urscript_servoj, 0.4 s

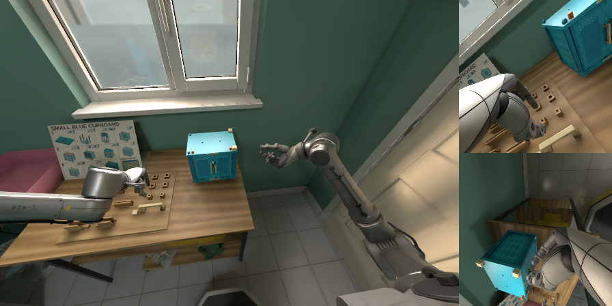R joints 16 40 -5 126 68 -77 165, 614 -213 256, 56 83 -4, -2 -3 -100, 7, tips 16 33 134, 17 68 136, 7 47 80, -11 43 71. L joints 73 79 -110 131 15 -54 105, 552 295 148, 3 1 -100, -100 -2 -3, 19, tips 14 -26 134, 17 -76 136, 7 -47 80, -11 -44 72. Torso joints 751. Base. Head -7 42. Camera 138 -9 696, 73 -9 -67, -12 -99 0
servoj([0.2777, 0.6911, -0.0910, 2.1938, 1.1850, -1.3498, 2.8754]) # right
rq_move(237) # right
set_thumb([0.016, 0.033, 0.134]) # right
set_index([0.017, 0.068, 0.136]) # right
set_middle([0.007, 0.047, 0.080]) # right
set_ring([-0.011, 0.043, 0.071]) # right
servoj([1.2667, 1.3702, -1.9212, 2.2829, 0.2663, -0.9414, 1.8337]) # left
rq_move(208) # left
set_thumb([0.014, -0.026, 0.134]) # left
set_index([0.017, -0.076, 0.136]) # left
set_middle([0.007, -0.047, 0.080]) # left
set_ring([-0.011, -0.044, 0.072]) # left
set_torso([0.751])
set_base([0.000, 0.000, 0.0000])
set_head([-0.1180, 0.7376])

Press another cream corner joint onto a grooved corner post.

servoj([0.2776, 0.6905, -0.0918, 2.1927, 1.1839, -1.3494, 2.8751]) # right
rq_move(236) # right
servoj([1.0513, 1.4518, -1.8989, 2.1474, 0.0393, -0.7511, 1.8929]) # left
rq_move(209) # left
set_thumb([0.015, -0.026, 0.134]) # left
set_index([0.016, -0.076, 0.136]) # left
set_ring([-0.011, -0.044, 0.071]) # left
